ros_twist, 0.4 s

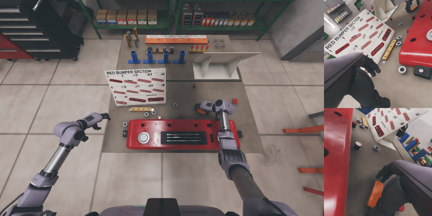R 518 -318 22, 1 1 -100, 57 82 2, 80, tips 15 -1 125, 25 94 125, 5 94 125, -11 40 66, -27 37 59. L 390 391 142, 2 -2 -100, -82 57 -3, 64, tips 15 -8 124, 24 -86 125, 5 -86 126, -11 -40 66, -27 -37 59. Base. Head 0 69. Camera 216 0 875, 36 0 -93, 0 -100 0

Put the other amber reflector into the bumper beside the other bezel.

right_twist: {linear: {x: 0.000, y: 0.000, z: 0.000}, angular: {x: 0.00, y: 0.00, z: 0.00}}
right_gripper: {position: 0.062}
right_thumb: {thumb_x: 0.000, thumb_y: 0.023, thumb_z: 0.000}
right_index: {index_x: -0.003, index_y: -0.029, index_z: 0.000}
right_middle: {middle_x: 0.000, middle_y: -0.026, middle_z: 0.000}
right_ring: {ring_x: 0.000, ring_y: 0.000, ring_z: 0.000}
right_little: {little_x: 0.000, little_y: 0.000, little_z: 0.000}
left_twist: {linear: {x: 0.000, y: 0.000, z: 0.000}, angular: {x: 0.00, y: 0.00, z: 0.00}}
left_gripper: {position: 0.064}
left_thumb: {thumb_x: 0.000, thumb_y: 0.000, thumb_z: 0.000}
left_index: {index_x: 0.000, index_y: 0.000, index_z: 0.000}
left_middle: {middle_x: 0.000, middle_y: 0.000, middle_z: 0.000}
left_ring: {ring_x: 0.000, ring_y: 0.000, ring_z: 0.000}
left_little: {little_x: 0.000, little_y: 0.000, little_z: 0.000}
cmd_vel: {linear: {x: 0.000, y: 0.000}, angular: {z: 0.000}}
head: {pan: 0.00, tilt: 0.00}
